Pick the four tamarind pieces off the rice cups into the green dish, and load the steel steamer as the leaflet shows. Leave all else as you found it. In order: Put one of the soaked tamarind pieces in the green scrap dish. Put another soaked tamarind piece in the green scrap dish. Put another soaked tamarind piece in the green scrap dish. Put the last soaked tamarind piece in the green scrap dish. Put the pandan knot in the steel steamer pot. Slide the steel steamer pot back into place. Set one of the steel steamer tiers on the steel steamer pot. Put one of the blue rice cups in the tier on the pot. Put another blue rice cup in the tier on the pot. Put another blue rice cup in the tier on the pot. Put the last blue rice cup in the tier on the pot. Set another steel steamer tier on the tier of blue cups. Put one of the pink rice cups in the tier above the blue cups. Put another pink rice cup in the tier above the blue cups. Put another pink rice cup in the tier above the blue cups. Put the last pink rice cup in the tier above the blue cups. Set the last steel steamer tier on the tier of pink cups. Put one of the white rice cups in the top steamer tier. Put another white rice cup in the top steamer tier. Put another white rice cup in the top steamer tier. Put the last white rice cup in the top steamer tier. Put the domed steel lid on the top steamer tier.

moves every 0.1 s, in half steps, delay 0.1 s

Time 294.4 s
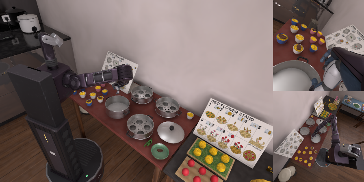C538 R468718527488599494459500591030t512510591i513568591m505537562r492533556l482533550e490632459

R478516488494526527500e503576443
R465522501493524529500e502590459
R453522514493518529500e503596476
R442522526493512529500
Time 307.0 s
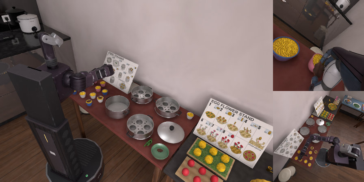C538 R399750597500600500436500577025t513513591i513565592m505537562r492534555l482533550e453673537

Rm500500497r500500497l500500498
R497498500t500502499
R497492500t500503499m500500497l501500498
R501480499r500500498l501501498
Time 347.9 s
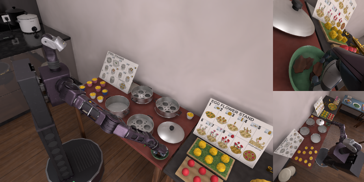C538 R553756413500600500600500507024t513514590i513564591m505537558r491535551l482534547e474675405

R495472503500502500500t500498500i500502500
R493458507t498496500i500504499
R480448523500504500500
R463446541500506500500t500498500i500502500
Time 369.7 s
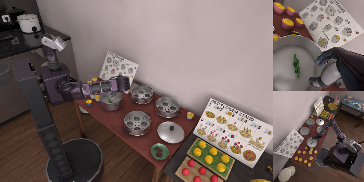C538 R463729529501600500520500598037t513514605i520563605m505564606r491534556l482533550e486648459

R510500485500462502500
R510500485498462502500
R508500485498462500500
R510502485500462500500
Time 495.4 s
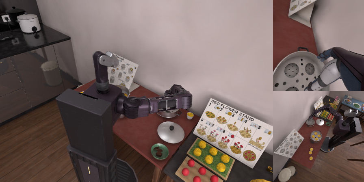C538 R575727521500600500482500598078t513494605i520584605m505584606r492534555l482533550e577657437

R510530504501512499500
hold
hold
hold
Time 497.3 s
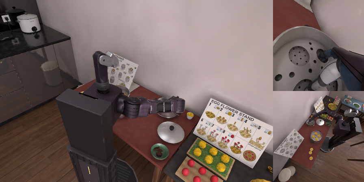C538 R579755522500600501492499600077t513494605i520584605m505584606r492534555l482533550e572674444

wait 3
R499498499
hold
R499498499
hold
hold
Rt500504500i500495500m500496500
hold
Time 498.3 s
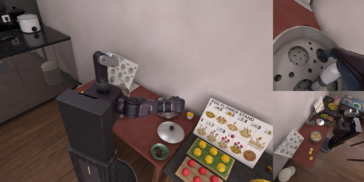C538 R580755522500600500493500600077t513494605i520584605m505584606r492534555l482533550e572674445

Rt500504500i500495500m500496500
Rt500503500i500496500m500496500
Rt500503500i500495500m500496500
Rt500503500i500495500m500495500
Rt500503500i500495500m500495500
Rt500503500i500495500m500495500
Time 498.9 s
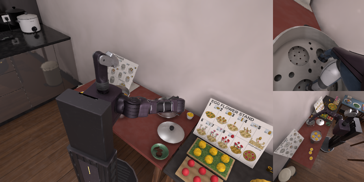C538 R580755522500600500493500600061t513501605i520574605m505576606r492534555l482533550e572674445

Rt500503500i500499500m500495500
Ri500501500m500495500
Rt500503500m500500499
Rt500504500i500497500m500497499
Rt500515499i499491499m500491498r500500498l500500498
Rt501526497i499485499m500485497
R496484499t501529495i499485498m500485496r500500497l501500498
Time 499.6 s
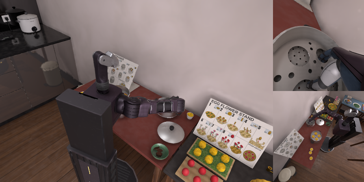C538 R580755522500600500493500600054t513505605i520572605m505571605r492534555l482533550e572674445

R496462499t502530494i499482498m499485497l501501498
R484438500t502530493i499482497r500500498
R464422498500502500500r500500498l500500498
R446412498500504500500r500500498l500500498e515426486
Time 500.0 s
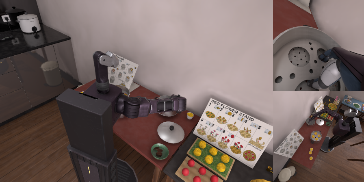C538 R579749522500600500493500600045t513509605i519569605m505565604r492534552l483533547e573669443

R435412496500504500500e512436481
R427414495500504500500r500500498l500500498e510454477
R423418496500506500500e506464481
R418420497e502470491
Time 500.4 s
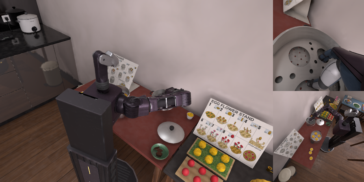C538 R567732521501600501496499600045t513509604i519568605m505565604r492534550l482533545e576656439

R415422497500504500500r500501498l500501499e500472497
R412426497500504500500e496470507
R410432496499504501500e491470519
R408436496499504501500
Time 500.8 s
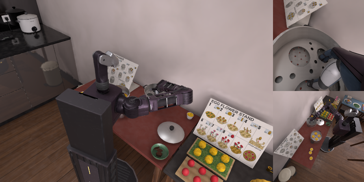C538 R552718520501600501499499600045t513509604i519568605m505565604r492534548l482534544e576650439

R403440495500504500500
R403444495500504500500
R402450496500504500500
R398454495500504500500e468468557
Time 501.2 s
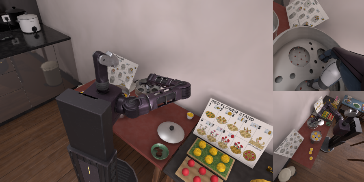C538 R531704519501600501503499600045t513509604i519568605m505565604r492535548l482534543e573644445

R395460495500504500500e456460565
R395466495e446456567
R393474494499504501500e438462570
R391482494499504501500e425458573
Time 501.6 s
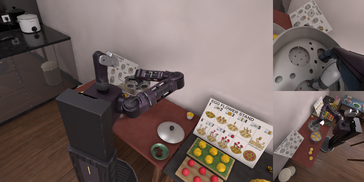C538 R509696518501600501506499600045t513509604i519568605m505565604r492535548l482534543e564636459

R391490494500504500500e408448571
R392500495500504500500e398446564
R398510495e396462557
R413520495500502500500e414488549
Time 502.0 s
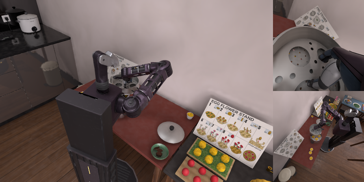C538 R487694517501600500509499600045t513509604i519568605m505565604r492535548l482534543e545626474

R436528497500502500500e437512541
R460526497e459518528
R483512498
R496500496
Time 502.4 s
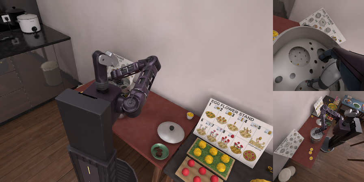C538 R473700516501600500510500599045t513509604i519568605m505565604r492535548l482534543e531627482

hold
hold
R497512500500502500500
R496526502
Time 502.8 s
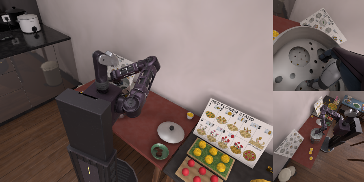C538 R473700516501600500510500599045t513509604i519568605m505565604r492535548l482534543e531627482

R499530501
R500524500t501530494i500483498m499489498r499501499l500501499
R499518499
R497514497501502499500
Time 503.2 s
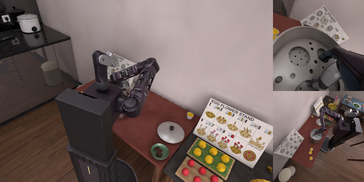C538 R472705516501600500511500599045t513509604i519568605m505565604r492535547l482534543e530631484

R499510499
R499506499
R499502499
hold
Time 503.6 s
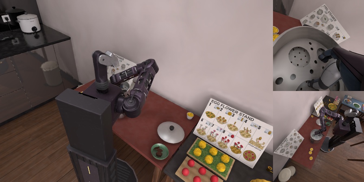C538 R472709516501600500512499599045t512509604i520568605m505565605r491536547l481535542e529633485

hold
hold
hold
R497500497
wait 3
R499502499t502523496i500488498m499491498
Rt501508500i500496500m500497500
R499500499t500499500i500501500m500501500
Rt500497500i500503500m500503500
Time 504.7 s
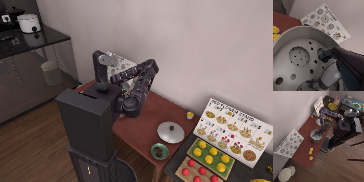C538 R472709516501600500512500599046t512509604i520568605m505565605r491536547l481535542e529634485

Rt500496500i500505500m500505500
Rt501485499i500516500m500519500r500500503l500499503
Rt501483498m499522499r500499503
Rt501488499i500509500m499521499r500498506l501498505
Rt500498500i500501500m500509499r500500504l500499502
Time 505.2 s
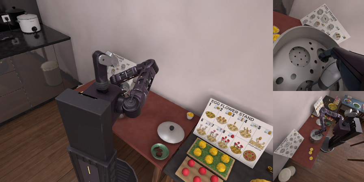C538 R472709516501600500512499599076t512495604i520584605m505582605r491535549l481534545e529634486

Rt500503501m500498500r500500503l500500501
R499496499m500494501r500500502l500500501
R499478499m500494501
R499454499r500500502e505464486
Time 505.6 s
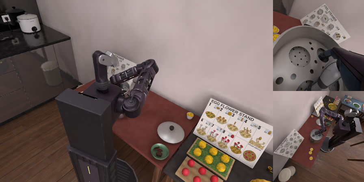C538 R472709516501600500512499599081t513493604i520585605m505588605r491534553l481533547e529634486

R499428499l501500501e497430473
R501412499r500500501l501500501e498412460
R527416494500504500500l501500501e522426450
R558434492499508501500l500500501e551454446
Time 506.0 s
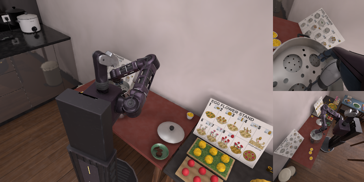C538 R473696516501600501512499599079t513494604i520585605m505585605r491534555l482533549e529621480

R586464491499512501500l500500501e572480446
R601494488500512500500e579500447
R605512486501512499500e580514445
R607518488501512499500e579522441
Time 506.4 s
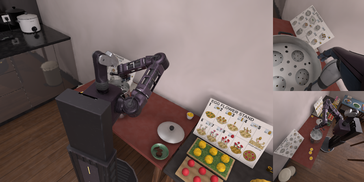C538 R486687515500600500518500598079t513494604i520585605m505585605r491534555l482533549e543616469

R604524488499510499500e576530442
R601526488499510499500e574542440
R601528488499512499500e566542438
R601530488500512500500e555538434
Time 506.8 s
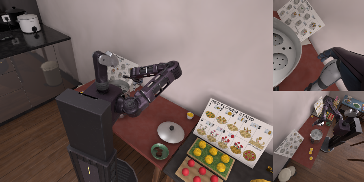C538 R512692512500600500527499596079t513494604i520585605m505585605r491534555l482533550e560622456

R601530488501512499500
R600532487501512499500
R601532488499512499500e544558432
R601532488499512499500e538560432
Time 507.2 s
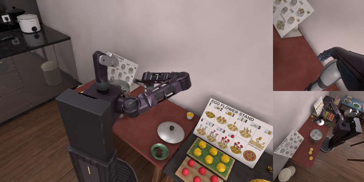C538 R534699510500600501535499594079t513494604i520585605m505585605r491534555l482533550e571631442

R600534487501512499500e527552439
R598534488501510499500e521548443
R598534488500510500500e515540447
R601536488500512500500
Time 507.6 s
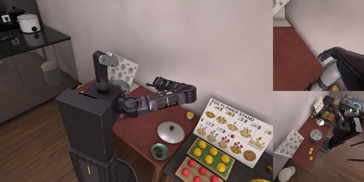C538 R555706508500600500542500591079t513494604i520585605m505585605r491534555l482533550e577642429

R601536488501512499500
R600536487501512499500e505532473
R597536487501512499500e504532477
R598536488501512499500e502522489
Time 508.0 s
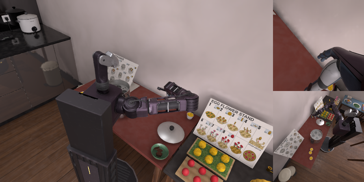C538 R577714505500600500550500587079t513494604i520585605m505585605r491534555l482533550e579649421

R597538490500512497500e500512500
R597538490499512499500
R597538490500512500500
R596538488501510499500
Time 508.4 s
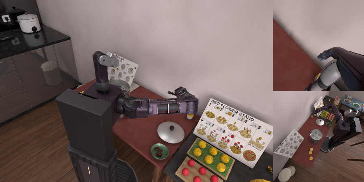C538 R598722503500600500557500582079t513494604i520585605m505585605r491534555l482533550e579652421

R591540490501510499500
R585540492501510499500
R568538493501510499500
R546532496501508499500
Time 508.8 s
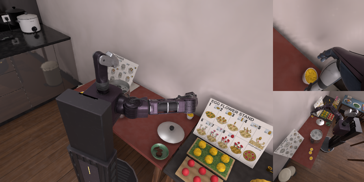C538 R616730501500600500562500578079t513494604i520585605m505585605r491534555l482533550e579657427

R525520498
hold
hold
hold
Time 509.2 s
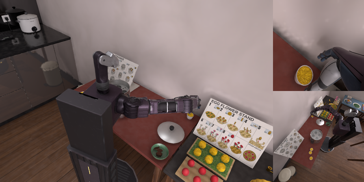C538 R626736500500600500566500575079t513494604i520585605m505585605r491534555l482533550e578662432

hold
hold
R496496502
hold
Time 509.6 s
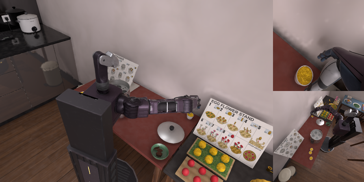C538 R625736500500600501566499575079t513494604i520585605m505585605r491534555l482533550e578662432

hold
hold
R494526500t500506500i500495500m500495500
R493552499
R496560499t500506500i500496500m500495500
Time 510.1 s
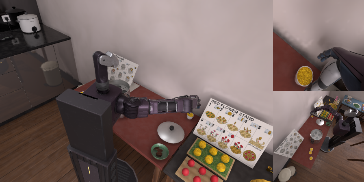C538 R625737501500600501566499575076t513495604i520583606m505583605r491534555l482533550e577663433

R497550497t500502500i500501500m500499500
R496534499t500509501i500496501m500495500r500500499
R497520500t500501500i500497500m500498500r501500500
R497510500t500507500i500497500m500497500
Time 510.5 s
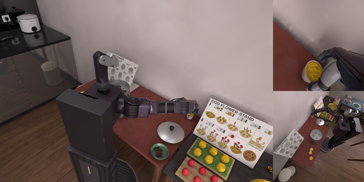C538 R625748500500600500566500575065t513502605i520580606m505579605r491534555l482533550e576670436

Rt500497500i500500499m500501500r500500501
Rt500497500
hold
hold
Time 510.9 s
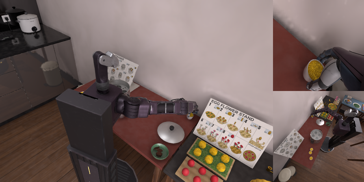C538 R625750501500600501566499575062t513503605i520577605m505577605r492534556l482533550e575671437

hold
hold
R497496497
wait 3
Rt500504500i500494500m500495500
hold
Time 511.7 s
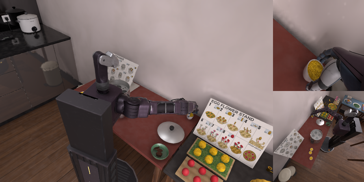C538 R625750500500600501566499575064t513501605i520577605m505577605r492534556l482533550e575671437

Ri500494500m500495500
Rt500504500i500494500m500495500
Rm500495500
Rt500500499i500501500m500495500
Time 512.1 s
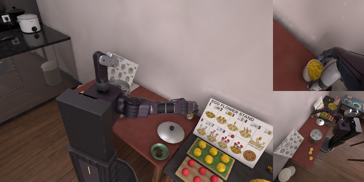C538 R625750500500600501566499575053t513505605i520571605m505571605r492534556l482533550e575671437

Rt500499500i500501500m500495500
Rt500505500i500497500m500498499r500500499
Rt500513500i500493500m500497499r500500497l500500498
Rt501518499i499491500m500495499l501500498
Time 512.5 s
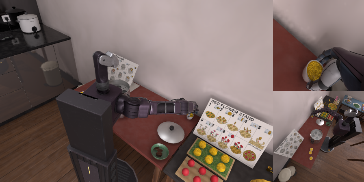C538 R625750500500600501566499575051t513505604i520569605m505568605r492534555l482533550e575671437

R496486499t501516499m500494499
R494464500500498500500t501516498i499491499m500492498r500500498l501501498
R478442504500490500500r500500498
R450432509500476500500r500500498l500500498
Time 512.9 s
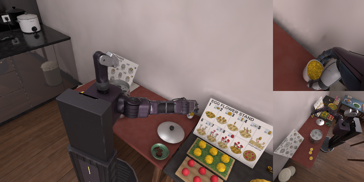C538 R624745501500600501565499576049t513507604i520569605m505568605r492534552l483534547e576669435

R426430512500468500500
R412428515500464500500t501516499m500493499r500500498l500500498
R405430517500462500500e508462461
R402434517500460500500e507466471
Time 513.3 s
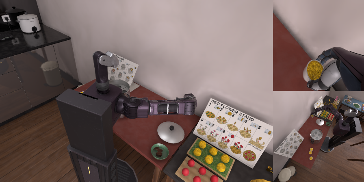C538 R609731503501600501546499589049t513507604i520568605m505568605r492534550l482534545e579659426

R398438519499460501500r500501498l500501498
R401440519499460501500
R401440519499462501500
R398440519499460501500
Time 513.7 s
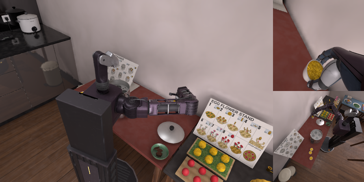C538 R589718507501600501519499598049t513507604i520568605m505568605r492535548l482535543e579653421

R396444521499460501500r500501499
R396444521499460501500e497474519
R396446521499462501500
R395446522500462500500
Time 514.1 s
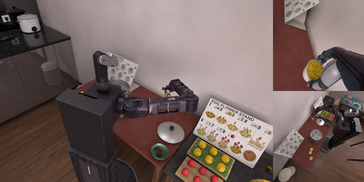C538 R569706511501600500491500600049t513507604i520568605m505568605r492536547l482535543e579649423

R395448522500460500500
R394450521499460501500
R395452519499462501500
R396452521500462500500e483472552
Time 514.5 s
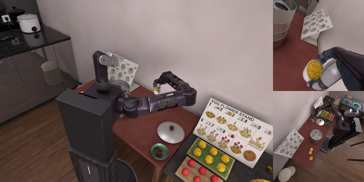C538 R547696515501600500463500593049t513507604i520568605m505568605r492536547l482535543e578645430

R394454521500462500500e479470557
R391456521499462501500e475472561
R391460521500462503500e470480567
R392462522501462501500e466484569
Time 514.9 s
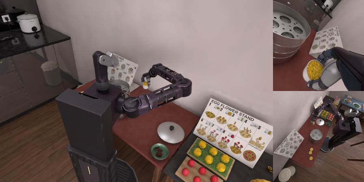C538 R525687519501600500439501579049t513507604i520568605m505568605r492536547l482535543e573639443

R392466519500462500500e459482571
R391468521500462500500e452486575
R388474521500462500500e447492576
R388480521500462500500e439494575
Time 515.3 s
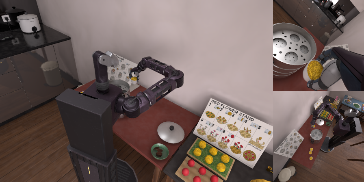C538 R505681523501600500422501562049t513507604i520568605m505568605r492536547l482535543e564635458

R389490520499462501500e435502573
R395500519501464501500e433512569
R410516517501468501500e441520557
R437530511500474500500
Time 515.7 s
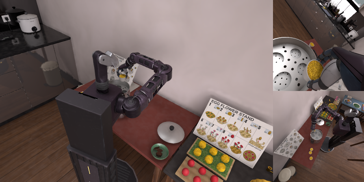C538 R480679528501600500407501536049t513507604i520568605m505568605r492536547l482535543e550635473

R462530507500484500500
R483514501501494501500
hold
R500498497
